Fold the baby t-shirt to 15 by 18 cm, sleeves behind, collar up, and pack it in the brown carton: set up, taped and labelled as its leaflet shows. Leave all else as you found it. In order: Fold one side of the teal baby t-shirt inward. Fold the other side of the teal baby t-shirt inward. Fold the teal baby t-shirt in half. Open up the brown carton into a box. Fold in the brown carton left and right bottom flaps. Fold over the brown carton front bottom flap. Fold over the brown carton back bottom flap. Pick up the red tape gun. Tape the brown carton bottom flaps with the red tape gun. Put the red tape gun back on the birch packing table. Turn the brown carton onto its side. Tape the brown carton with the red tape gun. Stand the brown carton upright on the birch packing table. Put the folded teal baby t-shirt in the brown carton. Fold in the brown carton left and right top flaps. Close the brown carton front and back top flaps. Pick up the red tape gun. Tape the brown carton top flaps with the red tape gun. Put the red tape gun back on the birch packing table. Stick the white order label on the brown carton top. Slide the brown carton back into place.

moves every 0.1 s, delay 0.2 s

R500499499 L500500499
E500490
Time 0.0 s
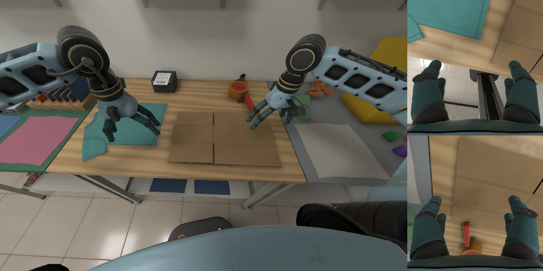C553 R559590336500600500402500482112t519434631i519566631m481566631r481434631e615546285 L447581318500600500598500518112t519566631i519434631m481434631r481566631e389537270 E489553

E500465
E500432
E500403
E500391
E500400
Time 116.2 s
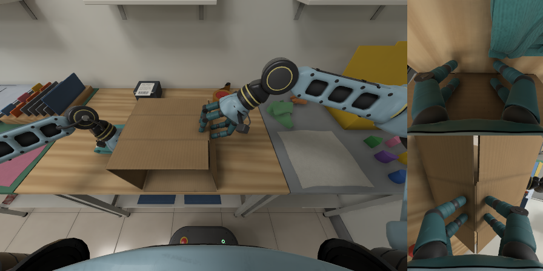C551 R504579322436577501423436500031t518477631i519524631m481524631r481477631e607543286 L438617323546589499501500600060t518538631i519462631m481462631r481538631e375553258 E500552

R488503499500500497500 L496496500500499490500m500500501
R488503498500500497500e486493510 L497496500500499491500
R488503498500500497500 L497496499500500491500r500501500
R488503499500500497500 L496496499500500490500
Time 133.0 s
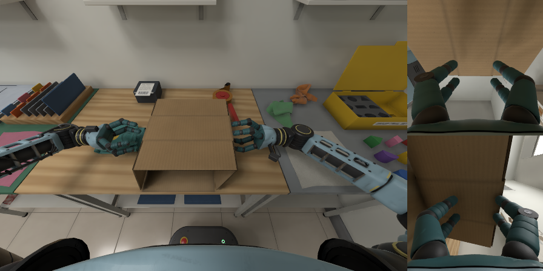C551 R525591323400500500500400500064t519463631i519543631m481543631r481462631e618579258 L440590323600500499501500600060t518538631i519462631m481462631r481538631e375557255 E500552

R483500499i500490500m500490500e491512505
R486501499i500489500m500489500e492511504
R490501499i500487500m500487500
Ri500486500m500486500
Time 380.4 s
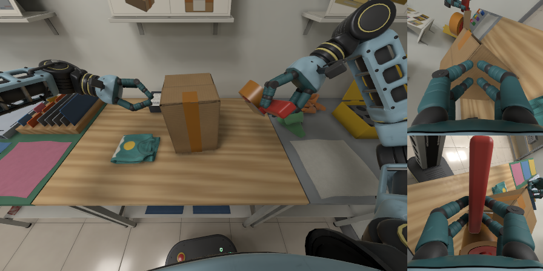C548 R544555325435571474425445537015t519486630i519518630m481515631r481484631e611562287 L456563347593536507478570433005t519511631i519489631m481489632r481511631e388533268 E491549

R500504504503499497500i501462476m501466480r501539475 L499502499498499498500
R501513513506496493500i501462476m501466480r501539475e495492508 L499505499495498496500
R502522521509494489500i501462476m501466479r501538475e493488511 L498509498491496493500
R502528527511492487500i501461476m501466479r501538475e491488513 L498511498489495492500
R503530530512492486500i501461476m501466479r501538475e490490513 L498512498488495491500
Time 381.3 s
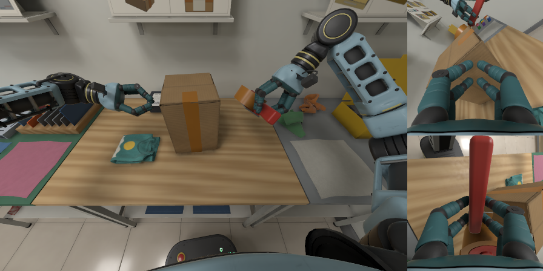C548 R546567336451584478413456523015t519487630i519518630m481516631r481484631e607558291 L455567346596527508489562422005t519511631i519489631m481489632r481511631e387536268 E491549

R508535534513491485500i501461476m501466479r501538475e484500515 L499514498488496492500
R508535534513492486500i501461476m501465479r501538475e485503513 L499514499487498493500
R508535534512492487500i501461476m501465479r501538475e485504512 L500515500487501494500
R508534534511493488500i501461476m501465479r501538475e483503514 L501516500487502494500
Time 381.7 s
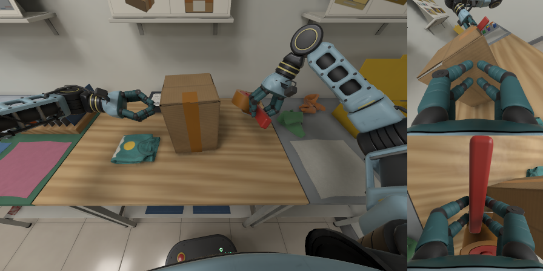C548 R548579347467593484406468509015t519487630i519518630m481516631r481484631e603557296 L455572346598519510499551414005t519511631i519489631m481489632r481511631e386540268 E491549

R507533535510494489500i501461475m501465478r501538475e482505513 L502517500486503495500
R505533535509495490500i501461475m501464477r501537475e480504514 L502518501486503495500
R503533535509495491500i501461475m501464477r501537475e479504514 L502519501486504495500
R502533533509495491500i501461475m501464477r501537475 L502519501487503495500
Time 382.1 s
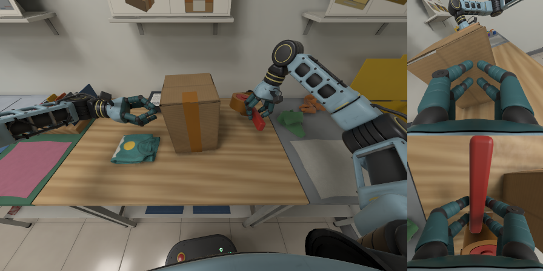C548 R551590359481598491402481499015t519487630i519518630m481516631r481485631e598558300 L455577347599514507501538407005t519511631i519489631m481489632r481511631e388544271 E491549

R502533531508495492500i501461475m501464477r501537475 L502519501488503495500
R502532527508495492500i501461475m501464477r501537475 L503518501488503496500
R502531524507496493500i501461475m501464477r501537475 L503517501489503496500
R501528520507497494500i501461475m501464477r501537475 L503516501490502496500
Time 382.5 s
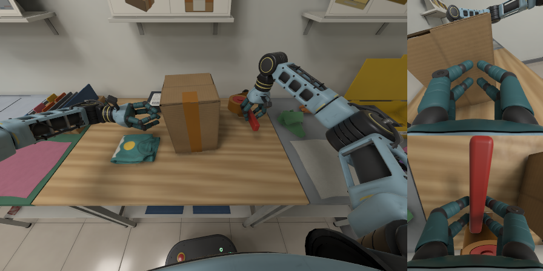C549 R553602370492600497401492492015t519487630i519518630m481516631r481485631e591560304 L456583347600509501499523403005t519511631i519489631m481489632r481511631e392548276 E491549

R499525518505498496500i501461475m501464477r501537475 L502515500491502496500
R498522514i501461475m501464477r501537475 L502514500491502497500
R498520510i501461476m501464477r501537476 L502512500492502497500
R498518506i501461476m501464477r501537476 L502511500493502498500
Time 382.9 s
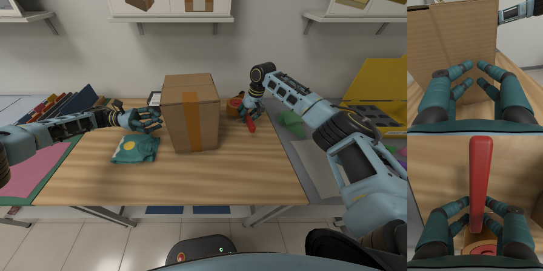C549 R554612378499600502401499488015t519487630i519518630m481516631r481485631e585562306 L457588348600504497497511401005t519511631i519489631m481489632r481511631e396553280 E491549

R498516502i501461476m501464477r501537476 L502509500494501498500
R499512500i501461476m501464477r501537476 L502507499
Ri501461475m501464477r501537476 L501504499498500499500
R500502499i501461475m501464477r501537476
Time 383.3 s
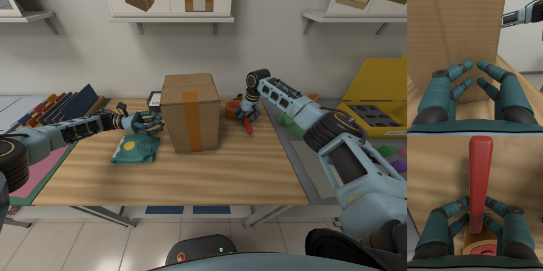C549 R553619381500600503401500487015t518487630i519518631m481517631r481485631e582564307 L457592349600501494494502400005t519511631i519489631m481489632r481511631e400557282 E491549

hold
hold
Ri501461475m501464477r501537476
R500500498499500500500t500519491i501469484m501471485r501529484
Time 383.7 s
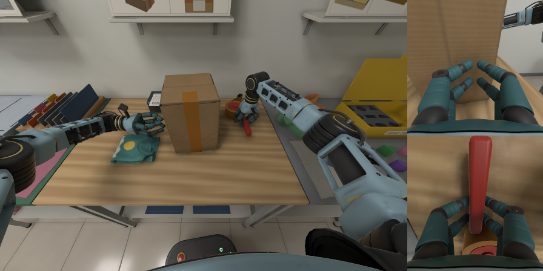C548 R553621382500600504401500487015t518487630i519518631m481516631r481485631e582565308 L457594349600500494494500400005t519511631i519489631m481489632r481511631e401559283 E491549

Rt500507497i500489496m500489496r500511496
Rt500499500i500501500m500501500r500499500
Rt500497500i500503500m500503500r500497500
Rt500495500i500505500m500505500r500496500
Rt500487501i500511500m500512500r500488500
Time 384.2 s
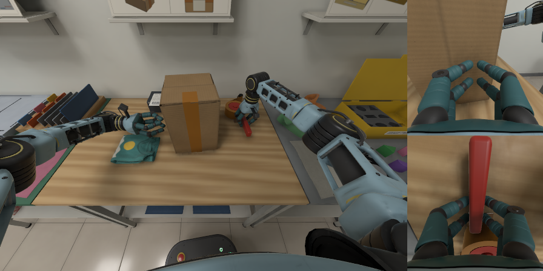C548 R553621381499600504401500487019t519485630i519520631m481518631r481483631e582565308 L457594349600500494494500400005t519511631i519489631m481489632r481511631e401559283 E491549

Rm500510500
Rt500492501i500504500m500506500r500492500
Rr500497500
hold
